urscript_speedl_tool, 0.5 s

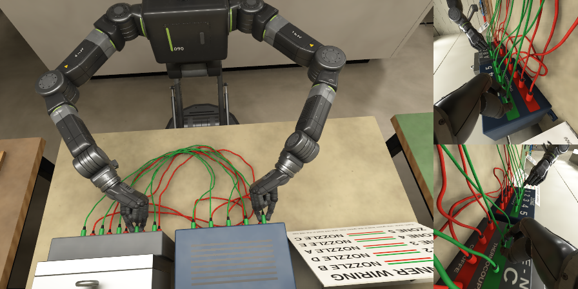R -241 773 149, 2 55 -83, 100 0 2, 0, tips 13 37 124, 19 58 126, 6 45 63, -10 43 56, -22 42 51. L 119 770 182, 2 53 -85, 100 0 2, 1, tips 15 -36 125, 16 -59 127, 7 -45 63, -10 -43 57, -22 -42 51. Base. Camera 887, -2 88 47, 100 2 0

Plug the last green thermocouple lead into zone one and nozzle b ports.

speedl(in_tool([0.000, 0.000, 0.000, 0.00, 0.00, 0.00]), a=5) # right
rq_move(255) # right
set_thumb([0.000, 0.000, 0.000]) # right
set_index([-0.001, 0.002, 0.001]) # right
set_middle([0.000, 0.000, 0.000]) # right
set_ring([0.000, 0.000, 0.000]) # right
set_little([0.000, 0.000, 0.000]) # right
speedl(in_tool([-0.003, 0.000, 0.006, 0.00, 0.00, 0.00]), a=5) # left
rq_move(255) # left
set_thumb([0.001, -0.011, -0.005]) # left
set_index([0.003, 0.010, -0.004]) # left
set_middle([0.000, 0.000, 0.000]) # left
set_ring([0.000, 0.000, 0.000]) # left
set_little([0.000, 0.000, 0.000]) # left
set_base([0.000, 0.000, 0.000])
